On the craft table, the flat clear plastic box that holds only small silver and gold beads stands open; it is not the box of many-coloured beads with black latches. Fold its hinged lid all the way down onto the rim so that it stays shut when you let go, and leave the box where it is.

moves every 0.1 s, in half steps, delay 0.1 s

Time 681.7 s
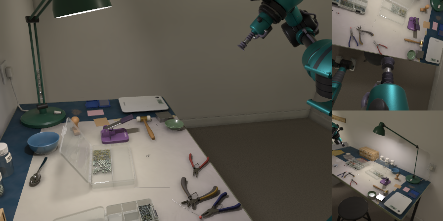C525 R548531427444583496440462570040e610523481

hold
R500504500
R500512500e504508498
R497522499e504518496
R497532499e504528496
R500540500499500498500e507534496
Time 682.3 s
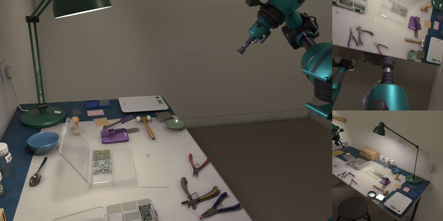C525 R548536427444583496440462570040e611527480

R500546500e511538495
R500546500e509540496
R501538502e505540497
R500534500e505534497
R500534500e504532496
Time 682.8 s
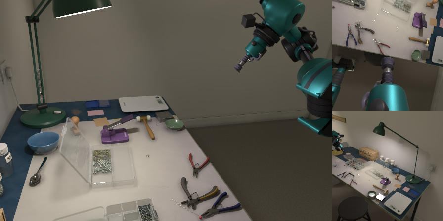C525 R548548427445583496439463570040e613537479

R500536500e504536496
R500540500e504540496
R500542500e504542496
R500542500e504542496
R500542500e503542496
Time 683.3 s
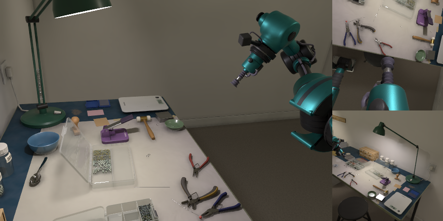C525 R548559427445583496439463570040e615548478

R500542500e505542497
R500542500e504542496
R500542500e504542496
R500540500e504542496
R500542500e504544496
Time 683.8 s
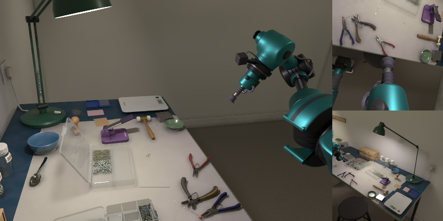C525 R548571427445583496439463570040e616560477

R500544500e504544496
R500540500e504542496
R500538500e504542494
R500540500501500502500e504546494
R501536502e504546494
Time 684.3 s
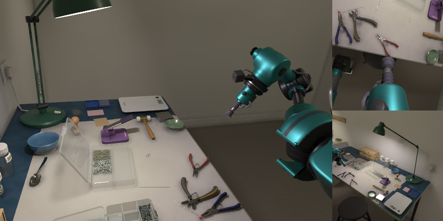C525 R548582427444583496440462570040e617572476

R503528501e501540493
R502518499e501530493
hold
R501500502
hold
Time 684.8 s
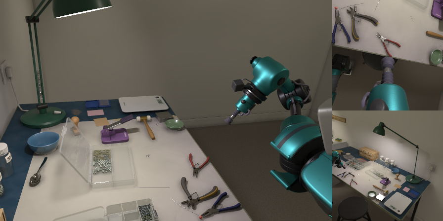C525 R548586427444583496440462570040e618579474

R500502500
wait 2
R496500500498500501500
R488494504496498502500
R477488507493498504500e476510510
R462482510487498506500e463518516
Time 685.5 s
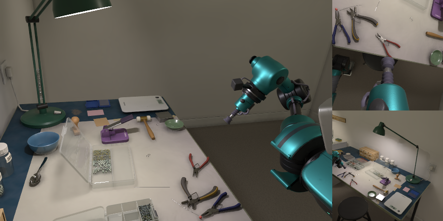C525 R546585428443582494439463570040e615580475

R446476513481496507500e453522517
R433474518479496508500e439524517
R419474520478496509500e427528516
R405476520477496507500e414526511
R393480519476496505500e404526505
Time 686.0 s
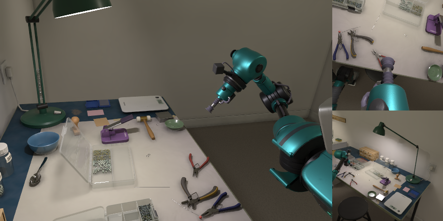C525 R528578432438575477439473574040e597586480

R380488515478498504500e398524497
R369498507480498501500e391520487
R361508495483498497500
R357518481487500497500e382512460
R357526468493500495500
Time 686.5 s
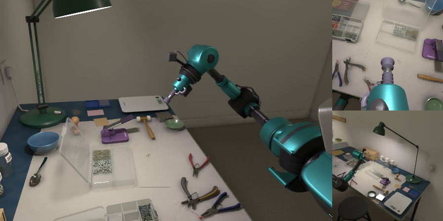C525 R493577434440570461436488576040e565591474

R362532455501500493500e388494440
R369536442507502492500e402476432
R381532436513502494500e411468424
R394532434518502496500e418470416
R410526435521504497500e430470412
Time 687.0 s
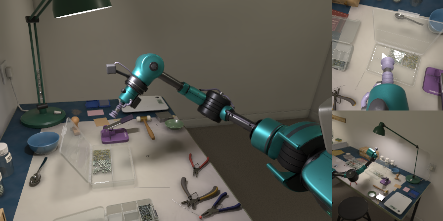C525 R457586420446576464435490576040e537586454

R424520437524504499500e441468413
R438512442525504501500e455466413
R451502451526504503500e467468420
R459496458526504503500e477470422
R468492467522506505500e482474433
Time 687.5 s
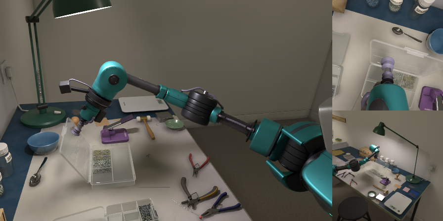C525 R439590405446583483437474573040e525577430

R478490473520504504500e490478443
R484490481515504504500e493480454
R490488485512502505500
R494494492508502503500
R496498497
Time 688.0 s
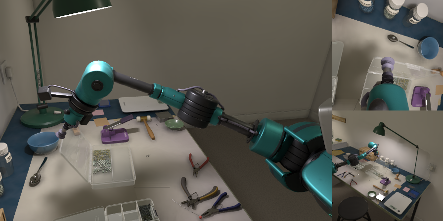C525 R434587399443582498440461570040e523573419

hold
hold
hold
R491514500499500503500
R481528498
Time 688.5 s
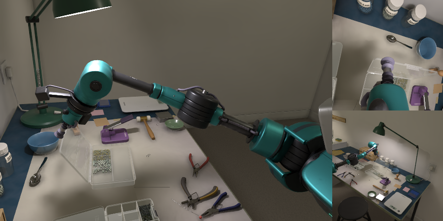C525 R433588398443582498441460570040e523573418

R472540498500500504500
R470544497
R473544500500500504500
R481538498500500504500
R493524504500500504500
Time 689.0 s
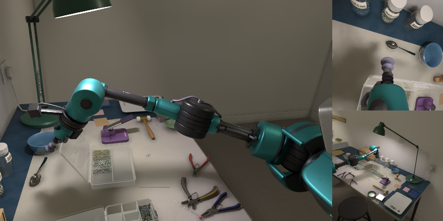C525 R427599398440580498442459571040e521579413

R502512504
R513500505
R522492505
R530486507501500497500
R538484510
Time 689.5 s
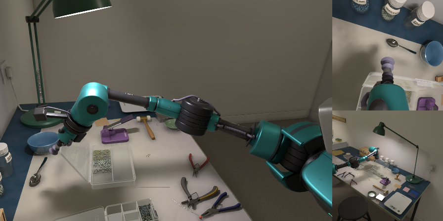C525 R431599399440580499443458570040e522579423

R546484511502502495500
R554486514503502492500
R563490514504502489500
R569496517503502487500
R573506517503502487500
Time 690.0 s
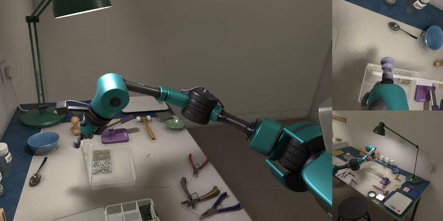C525 R447596403445584502441460570040e529577438

R572516520505504487500
R566522530505504484500
R558530541504504485500
R546538549503502487500
R536544554504502489500
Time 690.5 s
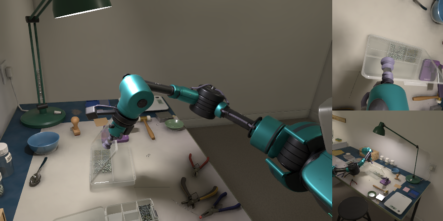C525 R464603412455589507439464571040e537581452

R527548556
R520550555500500496500
R515552548
R511552537
R508548525
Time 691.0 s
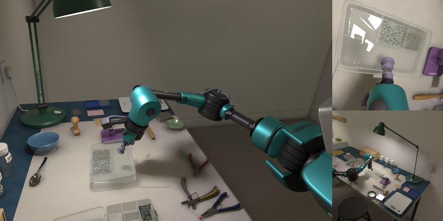C525 R469617426458591507438466571040e545588462

R504540513
R503528505
R501518502
R500510500
hold
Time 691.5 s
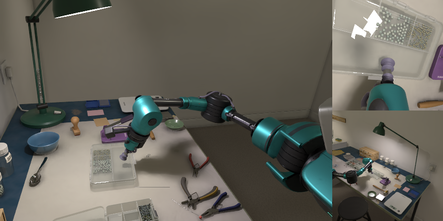C525 R470623427459591507438466571040e547590463

R500504500
hold
R500500500
R500486500
R502470499
R508448498
R514428497
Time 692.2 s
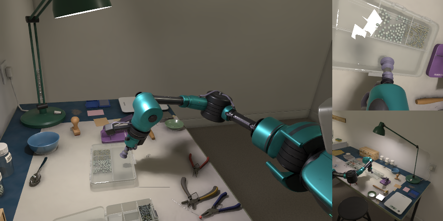C525 R471617427459591507438466571040e546589463

R524418495e506472499
R532416493e506468499
R537424493
R538436495
R529450495e499494498
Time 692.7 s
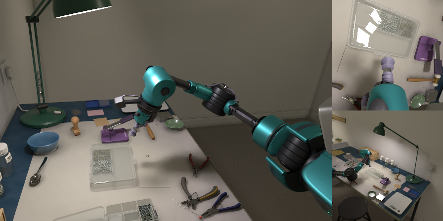C525 R480596426458591507438466571040e548582463

R521466497
R510486497
hold
hold
hold
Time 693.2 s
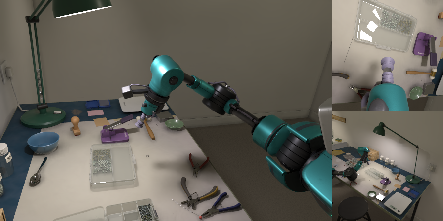C525 R483591425459591507438466571040e548582463

hold
hold
hold
hold
hold
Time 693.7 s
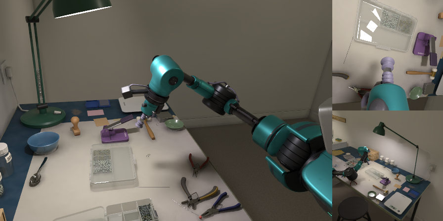C525 R483591425459591507438466571040e548582463

hold
hold
hold
hold
hold
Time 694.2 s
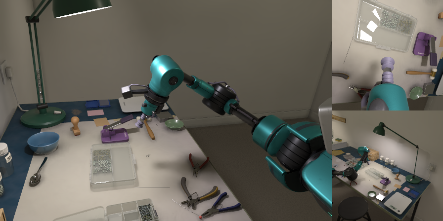C525 R483591425459591507438466571040e548582463

done
